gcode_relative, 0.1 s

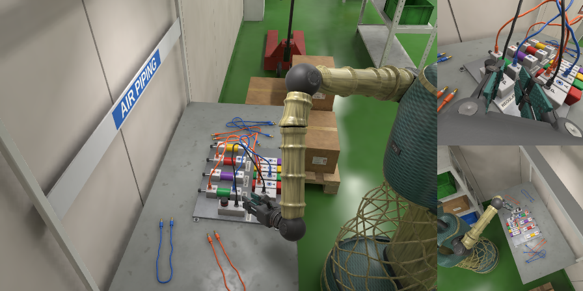R 734 51 110, 47 -81 -34, -88 -45 -15, 30. Base. Camera 865 861 1078, -2 -77 -64, -100 6 -4

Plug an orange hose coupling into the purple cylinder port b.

G91 G1 X22.9 Y13.8 Z-4.3 A0.1 B1.7 C-1.2 S29.5
